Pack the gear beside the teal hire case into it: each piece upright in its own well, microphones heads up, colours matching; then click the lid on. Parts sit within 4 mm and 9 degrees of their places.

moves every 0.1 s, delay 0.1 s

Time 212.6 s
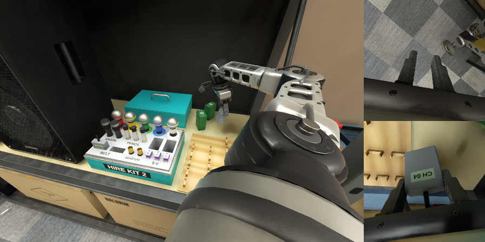C536 R545593395522597500486503599058e572539335 L394577170493597525597500525026e452535110 E442537

R451475492502487509500
R450475490503486508500
R450476488504486507500
R451478487504487506500
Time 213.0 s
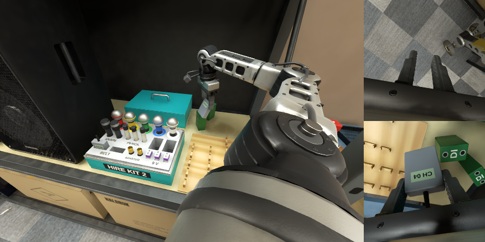C536 R526583392510599506468497595058e570538337 L394577170493597525597500525026e452535109 E442537

R451479486505487506500
R450481484505487504500
R450483483505487503500
R451485482506487501500
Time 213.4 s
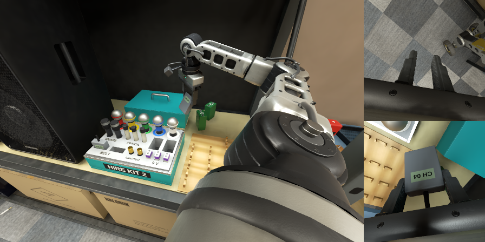C536 R503574385500599515450487586058e563536341 L394577170493597525597500525026e452535109 E442537

R452487480507487500500
R452490479507487499500e471488511
R452492478507487498500e468485511 Le500503500
R452495477507487497500
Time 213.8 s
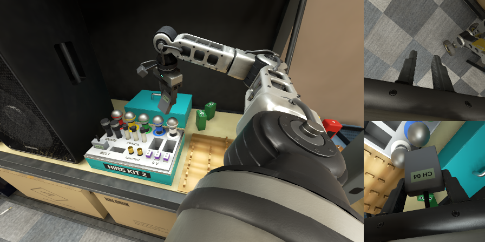C536 R479568376496597526432479570058e548530348 L394578170493597525597500525026e452535109 E442537

R453499475507487495500
R454504474507486494500
R455509474507486493500
R458515473506486492500
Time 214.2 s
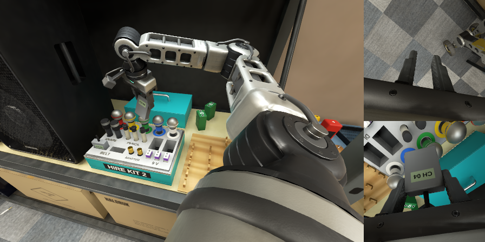C536 R458568364498593536417478552058e528525351 L394577170493597525597500525026e452535110 E442537

R460520474506486491500
R464526476506486491500e452499494
R468532478506486490500e453503491
R474535482505489490500e458508490
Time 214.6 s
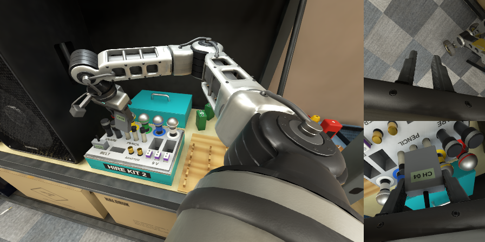C536 R443577355502590543407486534058e511525350 L394577170493597525597500525026e452535110 E442537

R481535486503494491500
R488526491502497493500
R494517495501499496500
R498508498500500498500
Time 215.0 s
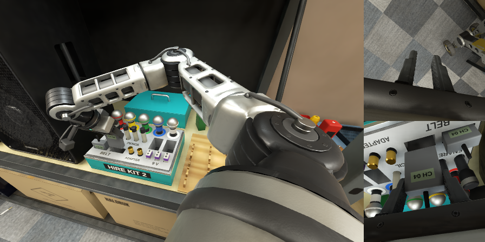C536 R434591348510587549403498523058e495529345 L394578170494597525597500525026e452535109 E442537

hold
R500499500
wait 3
R500501500
R500503500
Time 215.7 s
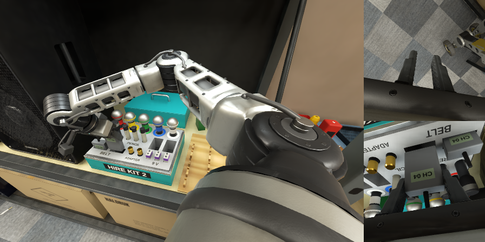C536 R433593348511587549403500523058e493530344 L394578170494597525597500525026e452535109 E442537

R500506500
R500509500
R500514500
R500519500
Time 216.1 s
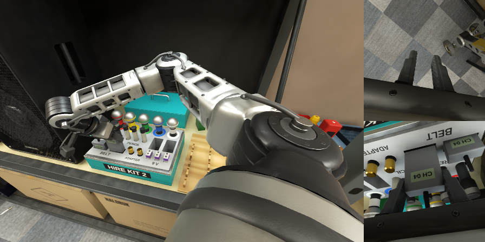C536 R433597348511587549403500523058e493532344 L394578170494597525597500525026e452535110 E442537

R500523499
R500523499
R499516500
R500508500
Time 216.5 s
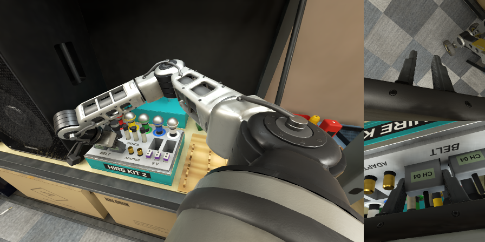C536 R433607348512586549403500523058e491537344 L394578170494597525597500525026e452535109 E442537

hold
hold
hold
R500500500500500500510
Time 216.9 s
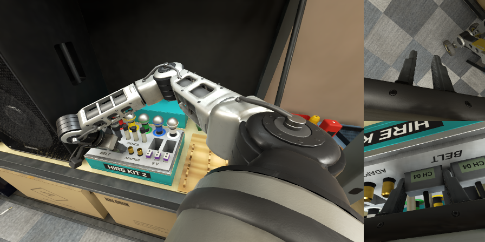C536 R433608348511587549403500523058e491537344 L394578170494597525597500525026e452535109 E442537

R500500500500500500507
hold
hold
R500497499
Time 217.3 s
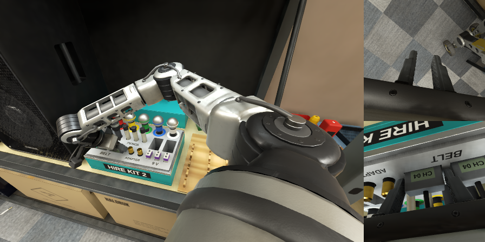C536 R433608348511587549403500523065e491537344 L394578170494597525597500525026e452535110 E442537

R499492498
R499484496
R499474492
R503467496500499500494e506480502
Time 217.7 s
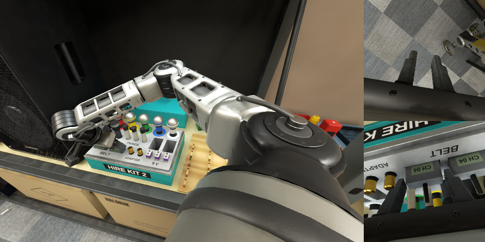C536 R433603346511587549403500523065e491536344 L394578170494597525597500525026e452535109 E442537

R513465505501498500500e518479507
R524469516502498500500
R533477526503499501500
R538484532503500501500
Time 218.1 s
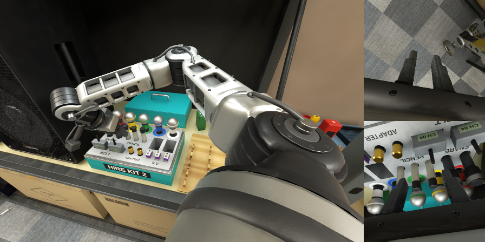C536 R440588350509586551402499520059e499528347 L394577170494597525597500525026e452535110 E442537

R539487534502501500500
R540491535502502500500
R540494535502503500500
R541496535502504500500
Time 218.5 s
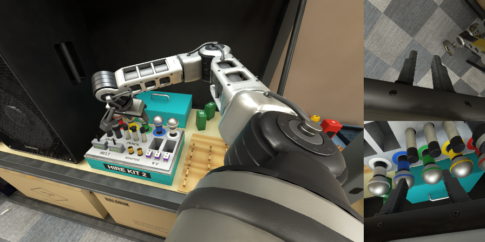C536 R460583367510584554403497522059e525528351 L394577170494597525597500525026e452535110 E442537

R541498535502504500500e542503497
R540501534501504501500
R540502534501505501500
R541504535501506500500
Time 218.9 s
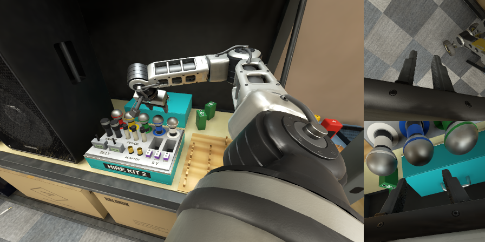C536 R476582381512583554404495528059e539529350 L394577170494597525597500525026e452535110 E442537

R541506535500507500500
R540508534500508500500
R540509534500508500500
R540510533499509501500
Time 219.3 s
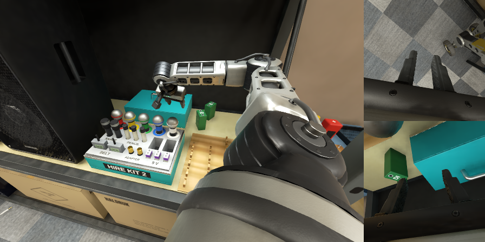C536 R496586398518583552408495540059e554534346 L394577170494597525597500525026e452535110 E442537

R541511533498510500500
R540513533498510500500
R540514532499510500500
R540514531498511500500
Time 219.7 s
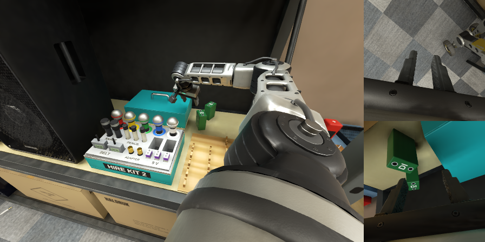C536 R515591413526585546416496553059e558536344 L394577170494597525597500525026e452535110 E442537

R540515531498512500500
R537515530498511500500
R535514527498509500500e486497507
R528510521498506500500e486497506
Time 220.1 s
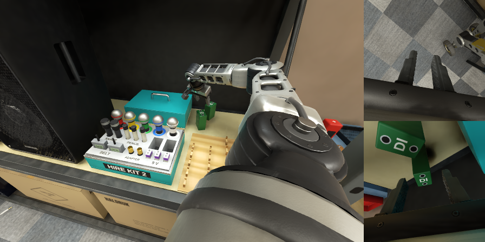C536 R530597424532586539425498566059e555536345 L394577170493597525597500525026e452536110 E442537

R518506514499504500500e489499505
R509503508e494501503
Re498501501
R500500500
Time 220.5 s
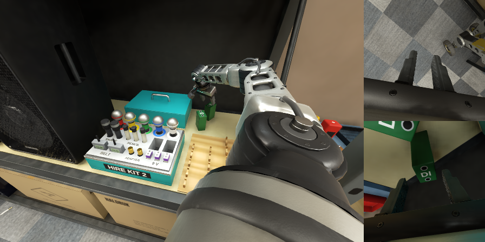C536 R537600430534587536428499569059e550536347 L394578170494597525597500525026e452535109 E442537

hold
hold
R504510505500500499500
R508520509
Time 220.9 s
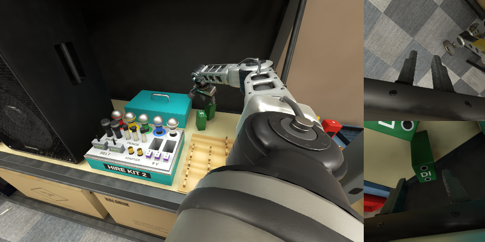C536 R537601430534587536428499569059e550536347 L394578170494597525597500525026e452535110 E442537

R510526511
R511526511
R509521510
R506514507
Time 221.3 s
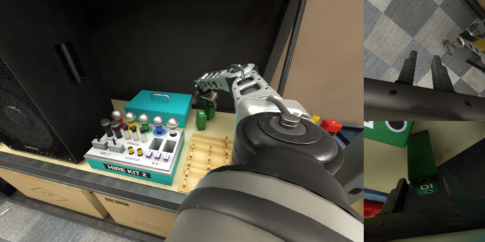C536 R542612435535587536428500570059e543540349 L394578170494597525597500525026e452535109 E442537

R503507503
hold
hold
R499500500500500500460
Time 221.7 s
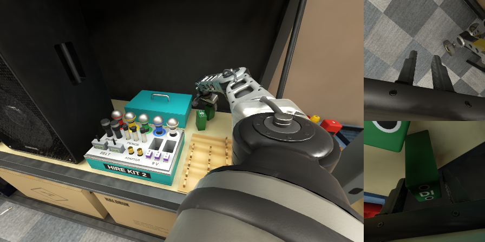C536 R543615436535587536428500569059e539543350 L394578170493597525597500525026e452535110 E442537

R500500500500500499460
R500500500500500499460
R500500500500500500490
R501500500500500500490
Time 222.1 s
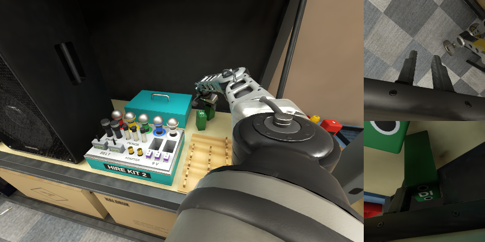C536 R543615436535586536428500569042e539543350 L394578170494597525597500525026e452535110 E442537

R500500500500500500490
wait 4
R500497500
R500492500
R499478499499499503500
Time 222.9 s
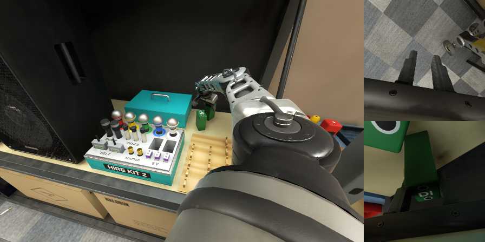C536 R543614436535587536428500569042e539542350 L394578169494597525597500525026e452535109 E442537

R497465497497498507500
R494455493495497510500
R489451488495497512500
R485452482495497512500
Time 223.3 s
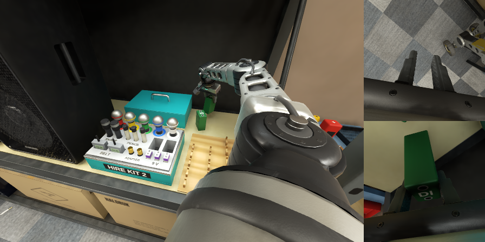C536 R541598434523592532426496567042e547537348 L394578169493597525597500525026e452535109 E442537

R481456476495496511500
R475462471497493510500
R471466467498491510500
R469471463499489510500
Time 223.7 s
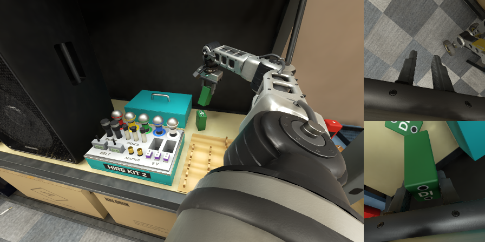C536 R530579421503596527421486560042e561535342 L394578170494597525597500525026e452535109 E442537

R467475461500488509500e519511488
R466479461501488507500
R465481460502488506500
R465483459502489506500
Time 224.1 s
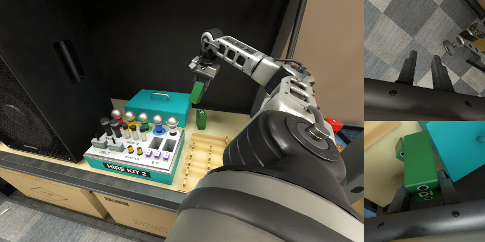C536 R516568404488595528414476544042e569538337 L394576170494597525597500525026e452535109 E442537

R465485459503489504500e504506495
R464487460504489502500e500505499
R464488460504490501500e497500502
R464491459505491499500e494496505
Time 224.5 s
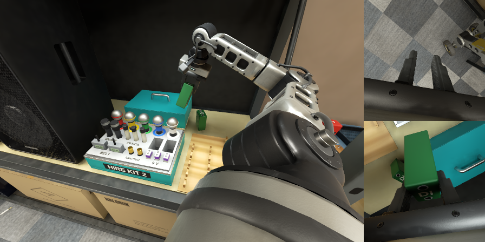C536 R503564388480593531409471531042e570541336 L394577170494597525597500525026e452536109 E442537

R463493459506491497500
R464498460505493495500
R465502461504496494500
R466510463504499493500
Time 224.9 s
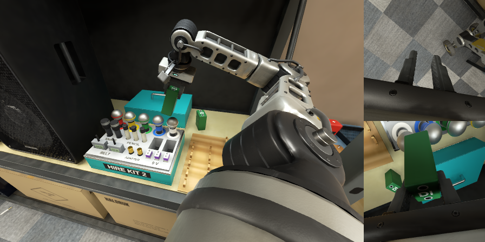C536 R485563369483591537405476517042e562535341 L394577170494597525597500525026e452535109 E442537

R468518467505502491500
R473529473505503489500e457483517
R479537481505503489500e456486513
R487540490505503490500
